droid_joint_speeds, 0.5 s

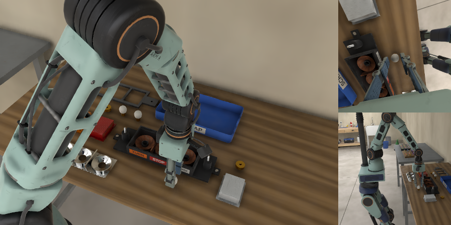R joints 49 27 28 127 -23 31 -93, 378 -154 917, 1 1 -100, -100 1 -1, 37. Torso joints 397. Base. Camera -139 -317 1660, 69 25 -68, 38 -93 4

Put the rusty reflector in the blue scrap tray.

[-0.26, -0.22, -0.08, -0.23, 0.33, 0.38, 0.93, 0.44, 0.000, 0.000, 0.000, 0.000]
